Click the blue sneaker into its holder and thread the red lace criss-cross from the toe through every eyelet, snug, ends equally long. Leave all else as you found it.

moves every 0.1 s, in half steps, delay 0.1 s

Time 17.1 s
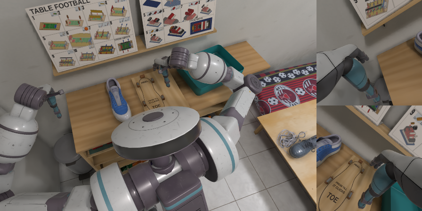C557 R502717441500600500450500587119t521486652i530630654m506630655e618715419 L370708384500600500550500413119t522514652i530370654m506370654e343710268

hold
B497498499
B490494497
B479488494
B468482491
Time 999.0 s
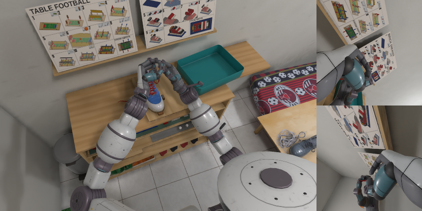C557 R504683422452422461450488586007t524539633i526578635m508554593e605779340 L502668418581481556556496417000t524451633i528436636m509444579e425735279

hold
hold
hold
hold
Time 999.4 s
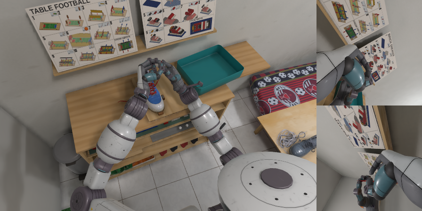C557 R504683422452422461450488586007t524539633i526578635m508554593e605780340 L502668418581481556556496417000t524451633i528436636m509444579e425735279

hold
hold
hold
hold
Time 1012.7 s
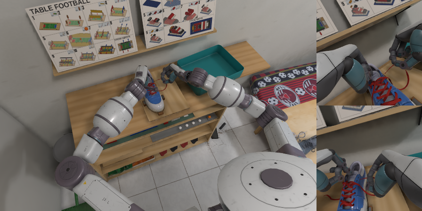C557 R503734449429570496488494599000t524549634i528564636m509556578e647731381 L480729446512589545511544411000t530445600i526440654m508446593e420698297

hold
hold
hold
R497500497 L499508502
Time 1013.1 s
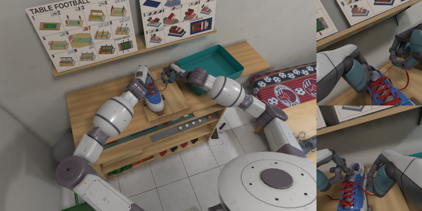C557 R503734449429570496488494599000t524549634i528564636m509556578e647730381 L480729446512589545511544411000t530445600i526440654m508446593e420698297

R494500494 L501514503
R490500492 L501516503
R492500493 L499514502
L499516502
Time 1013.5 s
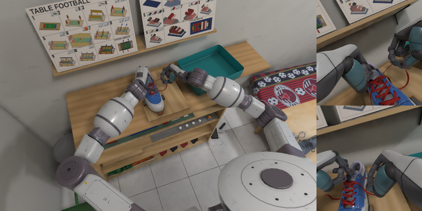C557 R502734448429570496488494599000t524549634i528564636m509556578e647731381 L480731447512589545511543411000t530445600i526440654m508446593e420699297

R499500497 L499516502
L501516504
L501516504
hold
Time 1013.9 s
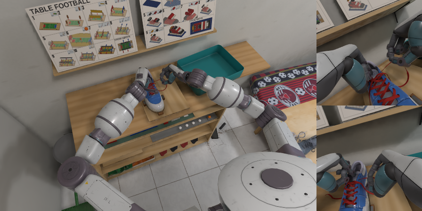C557 R502734448429570496488494599000t524549634i528564636m509556578e646731381 L480734447512589545511544411000t530445600i526440654m508446593e421701298

L500504500
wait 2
R497502501
R495502502
R493504502
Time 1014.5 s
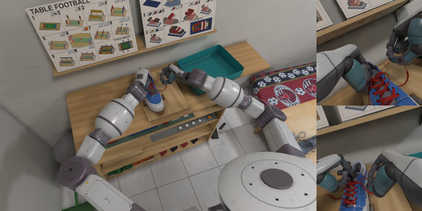C557 R502734448429570496488494599000t524549634i528564636m509556578e646731381 L480735448512589544511543411000t530445600i526440654m508446593e421702298

R492504499
R492504499
R492504499
R492504499
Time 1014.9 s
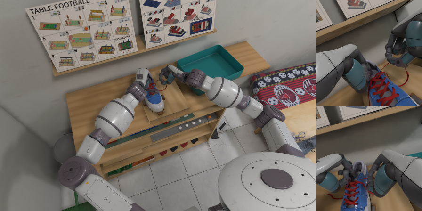C557 R500735447429570496488494599000t524549634i528564636m509556578e645732382 L480735448512589544511543411000t530445600i526440654m508446593e421702298

R490504499
R492504499e495496502
R492504499
R496504501
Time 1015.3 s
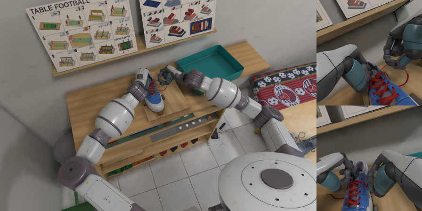C557 R498735447429570496488494599000t524549634i528564636m509556578e643732382 L480735448512589544511543411000t530445600i526440654m508446593e421702298

hold
hold
hold
hold
R496504501500500506500
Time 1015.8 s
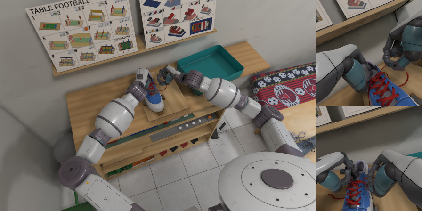C557 R498736447429570496488494599000t524549634i528564636m509556578e643732382 L480735448512589544511543411000t530445600i526440654m508446593e421702298

R492508499499500510500
R490512499497500514500
R489510500496500516500
R489512500494502517500
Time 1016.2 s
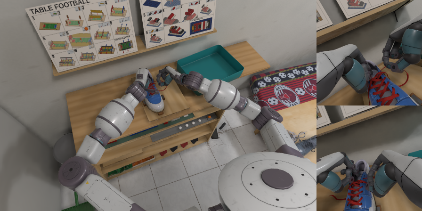C557 R496737447425566495488494599000t524549634i528564636m509556578e643735380 L480735448512589544511543411000t530445600i526440654m508446593e421702298

R489510500494502517500
R490510499495500515500
R491506501498500512500
R491506501499500508500 Lt499499500
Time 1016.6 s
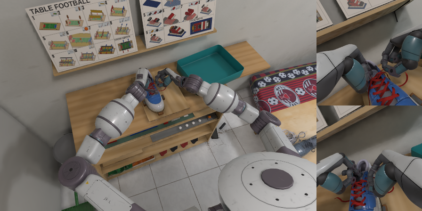C557 R494738446418557493489497599000t524549634i528564636m509556578e642740377 L480735448512589544511543411000t530445600i526440654m508446593e421702298

R492504499498500506500
hold
Lt500499500
hold
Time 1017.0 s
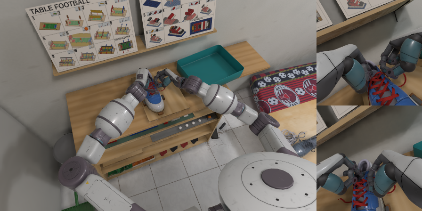C557 R492739446416553492489498599000t524549634i528564636m509556578e641742376 L480735447512589544511543411000t529445600i526440654m508446593e421702298

hold
hold
hold
hold
hold
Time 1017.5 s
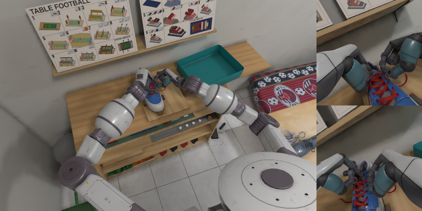C557 R492739446416553492489498599000t524549634i528564636m509556578e641742376 L480735447512589545511543411000t529445600i526440654m508446593e421702298

hold
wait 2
L500498500t501500500
L501492498e496488499
L501486498
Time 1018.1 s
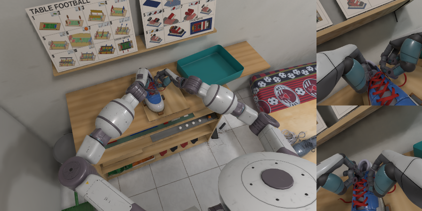C557 R492739446416553492489498599000t524549634i528564636m509556578e641742376 L480735447512589544511543411000t530445600i526440654m508446593e421702298

R500500500 L501482496
L501482496
L501478496
L500468500
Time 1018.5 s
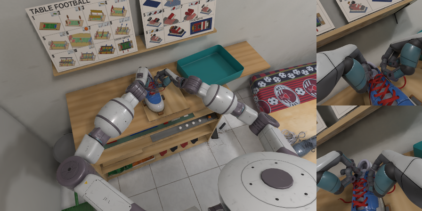C557 R492739446416553492489498599000t524549634i528564636m509556578e641742376 L480732447512589545511544411000t530445600i526440654m508446593e420699297

L496458499
L484458490
L469466480
L453478466500498500500t499500500e473480456
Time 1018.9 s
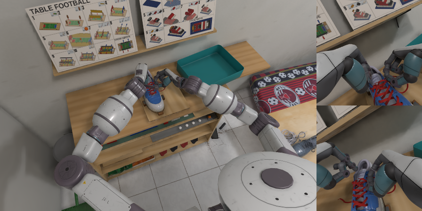C557 R492739446415553492489498599000t524549634i528564636m509556578e641742376 L479724446512589545510544411000t530445600i526440654m508446593e419696297

L447492458505496498500e471496445
L462508457516486491500
L486518461529474485500
L502522465536468483500e505610451
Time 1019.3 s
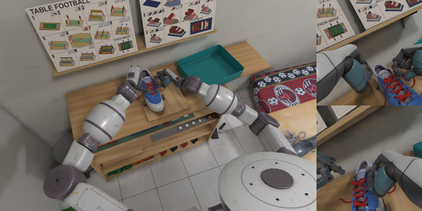C557 R492739446416553492489498599000t524549634i528564636m509556578e641742376 L470722438512586550516548414000t529446600i526440654m508446593e414697286

L510522465540468483500e515610459
L515524465541466481500e527616467
L517524466543464481500
L518526466543464481500
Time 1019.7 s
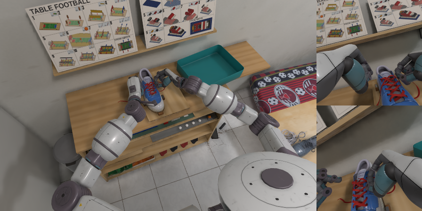C557 R492739446416553492489498599000t524549634i528564636m509556578e641742376 L471725432508569572541564435000t529446600i526440654m508446593e416719277

L518528466545462480500
L517524470540466483500
L511514483525480490500e540560500
hold
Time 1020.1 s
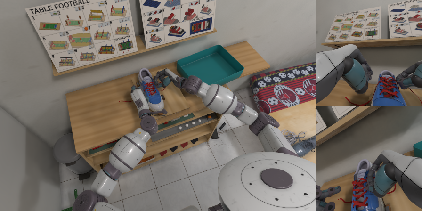C557 R492739446416553492489498599000t524549634i528564636m509556578e641742376 L473729425496545589563570468000t529446600i526440654m508446593e428744273

hold
hold
hold
hold
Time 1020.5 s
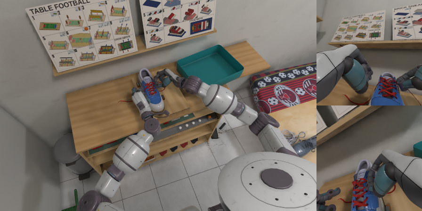C557 R492739446416553492489498599000t524549634i528564636m509556578e641742376 L473729425494541591565571473000t529446600i526440654m508446593e430746274

hold
Ri502491494
Rt501505496i501497496m500499504
Rt500497498i499506498m500498509
Rt500493500i498510500m500499509
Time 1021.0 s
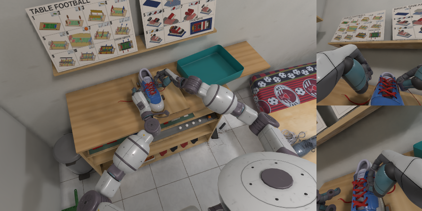C557 R492739446416553492489498599000t524549634i528565636m509556579e641742376 L473729425494541591565571473000t529446600i526440654m508446593e430746274

Rt500492501i498510501m500500508
Rt500494501m500500503
Rt500498500i500502500m500500503
Rm500500503
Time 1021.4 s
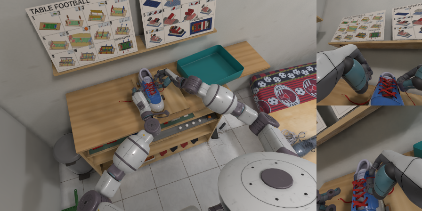C557 R492739446416553492489498599002t524542633i526575636m509554589e641742376 L473729425494541591565571473000t529446600i526440654m508446593e430746274

hold
Rm500500502
hold
hold
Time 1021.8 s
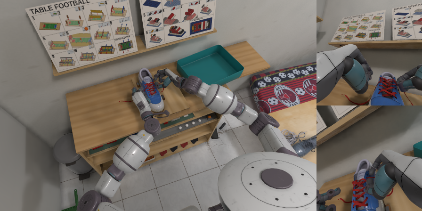C557 R492739446416553492489498599003t524542633i527575635m509554592e641742376 L473729425494541591565571473000t529446600i526440654m508446593e430746274

hold
hold
R502496501
R508488501e511490504
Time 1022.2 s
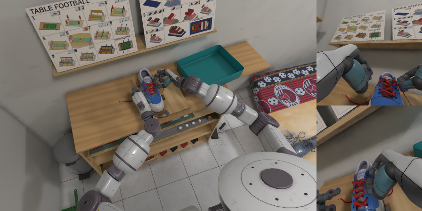C557 R492739446416553492489498599003t524542633i527575635m509554593e641742376 L473729425494541591565571473000t529446600i526440654m508446593e430746274

R515478501501500496500e514478509
R510476501504496484500t500502499i500498499m500500499e507460522
R502480501506492472500t501500500i499500500m500501500e495444532
R496484501508488465500t500502499i500498499m500500499e484434539
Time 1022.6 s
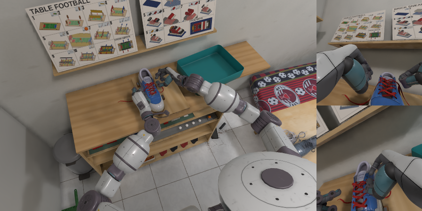C557 R494736447418557492489497599002t524542633i527575635m509554593e643738378 L473729425494541591565571473000t529446600i526440654m508446593e430746274

R493484502510488461500t501504498i501496498m500500496
R493484502509488458500t500506498i501494498
R491484501509488457500t500499501i500501501m500500502
R491486501509488457500m500500503
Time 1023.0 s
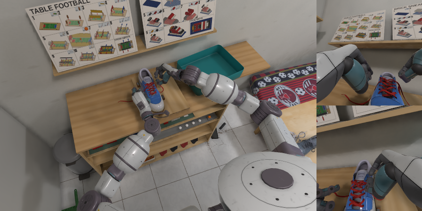C557 R494733447437577490479495598000t525546631i527571633m509554589e638725386 L473729425494541591565571473000t529446600i526440654m508446593e430746274

R489486500509488458500
R489486500509488458500m500500501
R490486499509486458500e447434523
R491488501510488459500e446432521
